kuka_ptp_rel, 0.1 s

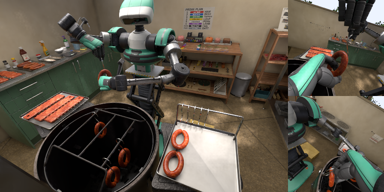R joints 107 31 -80 81 135 -88 -38, 403 -19 1307, -19 -2 -98, -19 98 1, 0, tips 11 42 124, 20 49 125, 6 46 62, -10 43 56, -22 42 51. L joints 67 36 -60 81 133 -78 -14, 419 19 1175, -70 -41 -58, -40 91 -15, 20, tips 16 -29 125, 24 -62 125, 8 -65 126, -10 -43 56, -22 -42 51. Torso joints 378. Base. Camera 958 571 1566, -71 -43 -56, -48 87 -6

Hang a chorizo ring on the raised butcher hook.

L: GRIP(21.4)
L: SET_thumb({thumb_x 0.1, thumb_y 0.9, thumb_z 0.1})
L: SET_index({index_x -0.1, index_y -0.9, index_z 0.0})
